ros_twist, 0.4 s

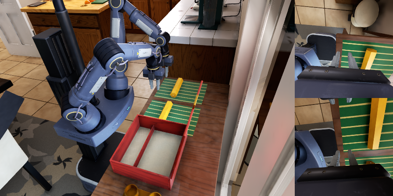R 322 153 53, 0 -1 -100, 100 2 0, 26. L 324 293 52, 0 -5 -100, 100 2 0, 26. Base. Camera 706 -702 719, -36 70 -62, 92 39 -9

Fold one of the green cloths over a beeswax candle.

right_twist: {linear: {x: 0.000, y: 0.029, z: -0.068}, angular: {x: 0.00, y: 0.00, z: 0.00}}
right_gripper: {position: 0.026}
left_twist: {linear: {x: -0.005, y: -0.002, z: -0.066}, angular: {x: 0.09, y: -0.01, z: 0.00}}
left_gripper: {position: 0.026}
cmd_vel: {linear: {x: 0.000, y: 0.000}, angular: {z: 0.000}}
